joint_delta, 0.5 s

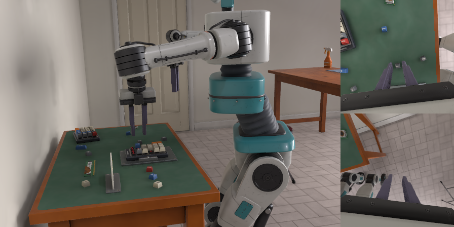R joints 101 91 -98 123 -89 93 -143, 327 -411 912, 0 0 -100, -9 -100 0, 33. L joints 81 31 -94 111 78 -77 13, 402 61 826, 5 -13 -99, -93 -37 0, 31. Torso joints 333. Base. Camera 71 1297 1181, 16 -96 -22, -99 -16 -4

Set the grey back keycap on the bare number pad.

L485499490490487515465495 B500500500
